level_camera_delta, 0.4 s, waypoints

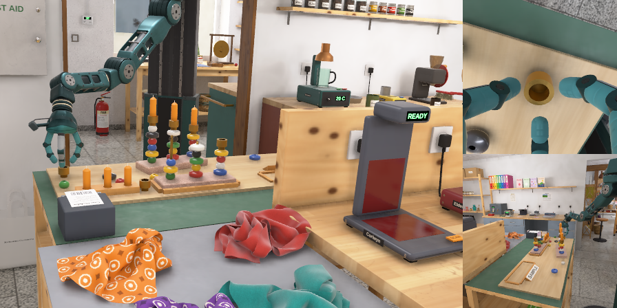R -506 457 1526, 0 100 0, -22 0 97, 44, tips 0 -30 152, 26 15 152, -26 15 152. Base. Camera 525, 2 26 97, 100 -6 0

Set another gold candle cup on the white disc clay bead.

R501526499500500500494t500504500i497498500m503498500 B500500500
